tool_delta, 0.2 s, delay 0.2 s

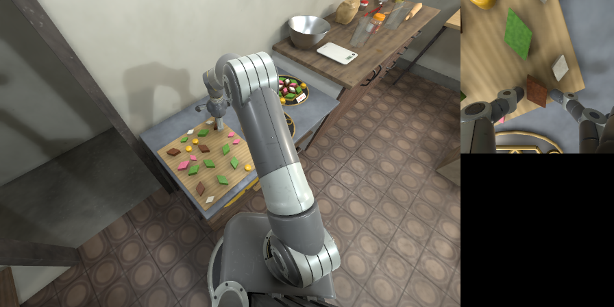R -65 742 661, -1 100 5, -24 -5 97, 43, tips 0 -34 176, 30 125 157, 0 32 178, -30 125 157. Camera 784, 0 84 54, 100 0 0

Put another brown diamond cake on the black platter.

R500500500500500500483t500509500i500500500m500491500r500500500
